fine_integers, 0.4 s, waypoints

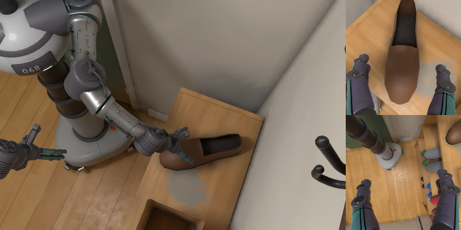R 356 -36 298, -27 32 -91, 76 65 0, 83, tips 0 -50 96, 8 49 97, -8 49 97. L 456 309 127, 12 60 -79, 98 -19 0, 83, tips 0 50 96, 8 -49 97, -8 -49 97. Camera 671 162 1148, -30 14 -95, 40 92 1
35617,-3595,29795,-11401,-24878,-2522,8320,0,-4984,9609,760,4899,9687,-760,4900,9687,45611,30905,12748,-20363,-16744,-6960,8320,0,5002,9599,760,-4935,9670,-760,-4935,9670

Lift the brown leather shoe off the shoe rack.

35537,-3544,29733,-11408,-24872,-2520,8320,0,-4982,9610,760,4898,9687,-760,4898,9687,45709,31582,11786,-20381,-16754,-6960,8320,0,5002,9599,760,-4935,9670,-760,-4936,9670
